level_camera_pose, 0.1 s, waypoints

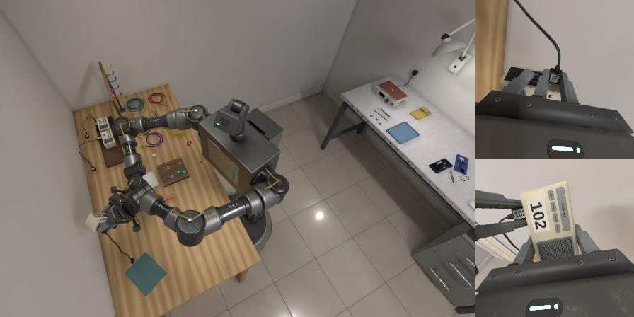R -554 1137 407, -58 23 -78, -79 9 61, 70. L -528 1087 356, -76 53 -38, -39 -84 -38, 22. Base. Camera 1450, 3 83 55, 100 -3 0
R361784352442523422421509561070 L368772339424553462461416462022 B500500500

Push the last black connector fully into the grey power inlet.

R361784352441522422422509562060 L369772338425553462461416462000 B501500500
